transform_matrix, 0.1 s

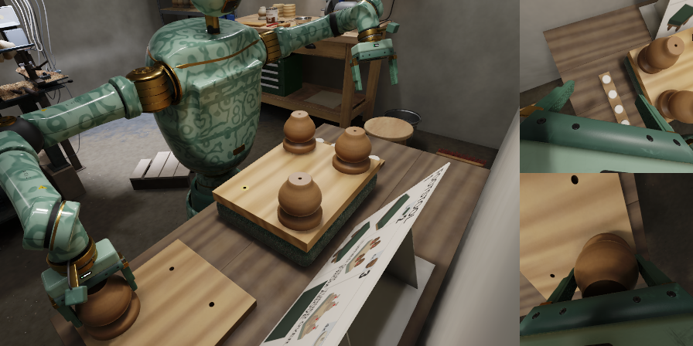R 381 -597 51, 1 1 -100, -13 -99 -1, 96. L 511 275 232, 41 -27 -87, -56 -83 -1, 110. Base. Camera 847 -623 568, -56 59 -58, 75 65 -7
right matrix: 0.991 -0.134 0.007 0.381 -0.134 -0.991 0.007 -0.597 0.006 -0.008 -1.000 0.051; gripper: 0.096
left matrix: 0.719 -0.564 0.407 0.511 -0.494 -0.826 -0.272 0.275 0.489 -0.005 -0.872 0.232; gripper: 0.110
base: 0.000 0.000 0.000

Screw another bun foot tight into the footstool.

right matrix: 0.991 -0.133 0.008 0.380 -0.133 -0.991 0.007 -0.596 0.007 -0.008 -1.000 0.059; gripper: 0.086
left matrix: 0.731 -0.556 0.395 0.507 -0.492 -0.831 -0.260 0.269 0.473 -0.004 -0.881 0.232
